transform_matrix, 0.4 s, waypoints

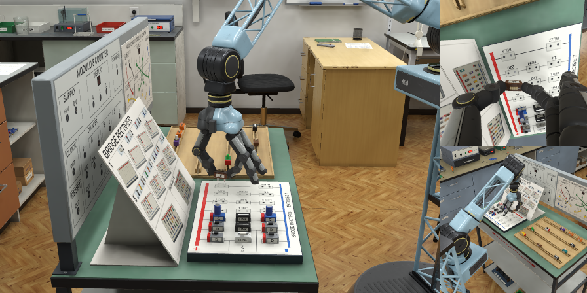R 808 123 103, -1 0 -100, -85 53 1, 28, tips 0 -27 174, 30 103 173, 0 25 177, -30 99 175. Camera 1096 1321 630, -22 -91 -35, -97 23 -1
matrix: -0.529 -0.849 -0.014 0.808 -0.849 0.529 0.005 0.123 0.003 0.014 -1.000 0.103; gripper: 0.028; thumb: 0.000 -0.027 0.174; index: 0.030 0.103 0.173; middle: 0.000 0.025 0.177; ring: -0.030 0.099 0.175

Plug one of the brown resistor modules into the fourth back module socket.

matrix: -0.302 -0.953 -0.017 0.833 -0.953 0.302 0.000 0.198 0.006 0.016 -1.000 0.085; gripper: 0.014; thumb: 0.000 0.008 0.158; index: 0.030 0.109 0.169; middle: 0.000 -0.026 0.146; ring: -0.030 0.098 0.175
